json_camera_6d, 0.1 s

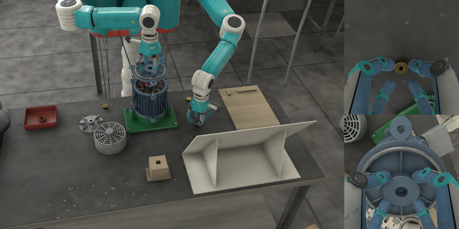R -85 -181 1417, -4 73 69, 90 -28 34, 45, tips 0 -28 123, 28 0 123, 0 30 123, -30 0 123. L 111 24 1560, -4 72 69, 22 68 -70, 31, tips 0 22 124, 22 0 123, 0 -22 123, -22 0 123. Base. Camera 1118, 4 -73 -69
{"right": {"position": [-0.085, -0.181, 1.417], "rotation": [-0.442, -0.629, 0.640, 0.896, -0.280, 0.343], "gripper": 0.045, "thumb": [0.000, -0.028, 0.123], "index": [0.028, 0.000, 0.123], "middle": [0.000, 0.030, 0.123], "ring": [-0.030, 0.000, 0.123]}, "left": {"position": [0.111, 0.024, 1.560], "rotation": [0.976, -0.122, 0.181, 0.215, 0.679, -0.702], "gripper": 0.031, "thumb": [0.000, 0.022, 0.124], "index": [0.022, 0.000, 0.123], "middle": [0.000, -0.022, 0.123], "ring": [-0.022, 0.000, 0.123]}, "base": [0.000, 0.000, 0.000]}

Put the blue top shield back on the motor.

{"right": {"position": [-0.086, -0.166, 1.433], "rotation": [-0.442, -0.629, 0.640, 0.896, -0.281, 0.343], "gripper": 0.030, "thumb": [0.000, -0.017, 0.119], "index": [0.012, 0.001, 0.117], "middle": [-0.002, 0.013, 0.117], "ring": [-0.012, 0.000, 0.117]}, "left": {"position": [0.110, 0.036, 1.572], "rotation": [0.976, -0.117, 0.186, 0.216, 0.676, -0.705], "gripper": 0.031, "thumb": [0.000, 0.022, 0.124], "index": [0.022, 0.000, 0.123], "middle": [0.000, -0.022, 0.124], "ring": [-0.023, 0.000, 0.124]}, "base": [0.000, 0.000, 0.000]}
